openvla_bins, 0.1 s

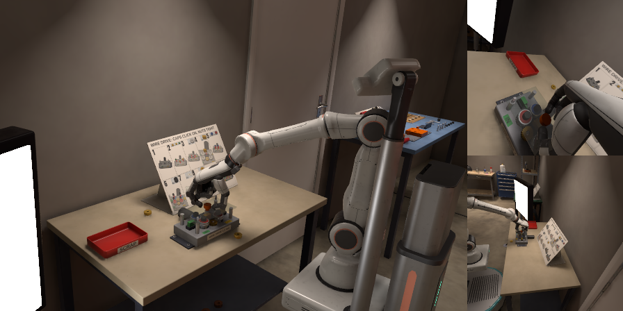R -95 193 1525, -6 94 33, -96 -15 24, 20, tips 24 38 154, 24 95 156, 9 63 97, -14 58 85, -31 57 77. Base. Camera 794, 6 -94 -34

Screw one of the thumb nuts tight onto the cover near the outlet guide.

128 125 127 128 131 129 36 128 128 128 128 128 128 128 127 129 128 128 128 128 128 130 128 128 128
